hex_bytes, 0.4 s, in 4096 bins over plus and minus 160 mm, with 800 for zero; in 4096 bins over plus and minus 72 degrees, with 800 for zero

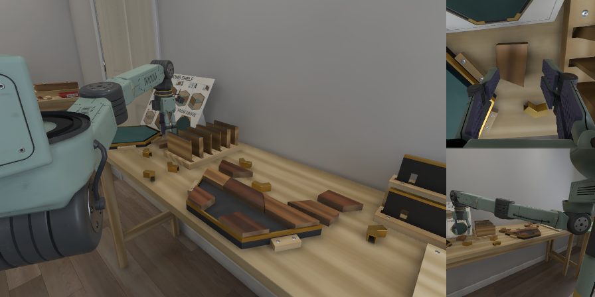R -225 315 936, 0 100 0, 63 0 -78, 60. Camera 377, 1 38 93, 100 -2 0

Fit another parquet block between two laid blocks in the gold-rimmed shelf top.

81F7AE8127FF7FF829803
